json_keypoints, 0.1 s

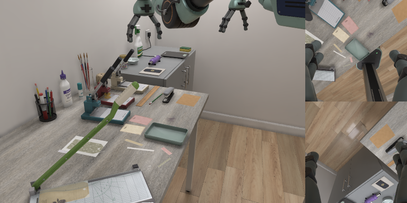R 657 -239 402, 0 0 -100, 0 100 0, 126, tips 0 -75 146, 12 74 147, -12 74 147. L 653 244 394, -1 -2 -100, -2 -100 2, 116, tips 0 67 146, 12 -66 147, -12 -66 147. Camera -319 629 587, 83 -36 -43, -40 -92 0
{"right": {"points": [657.2, -238.7, 521.5, 657.0, -311.7, 401.5, 657.1, -165.6, 401.6], "thumb": [0.0, -74.9, 145.6], "index": [11.5, 73.6, 146.8], "middle": [-11.5, 73.6, 146.8]}, "left": {"points": [654.5, 246.2, 513.6, 651.7, 176.0, 394.7, 655.0, 312.4, 392.5], "thumb": [0.0, 67.5, 145.9], "index": [11.5, -66.0, 147.0], "middle": [-11.5, -66.0, 147.0]}}

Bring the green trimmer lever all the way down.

{"right": {"points": [657.2, -238.2, 521.6, 657.1, -311.3, 401.6, 657.1, -165.2, 401.6]}, "left": {"points": [641.6, 283.4, 485.2, 630.7, 214.9, 370.2, 645.0, 334.2, 360.9], "thumb": [0.0, 59.5, 145.9], "index": [11.5, -55.0, 147.0], "middle": [-11.5, -55.0, 147.0]}}
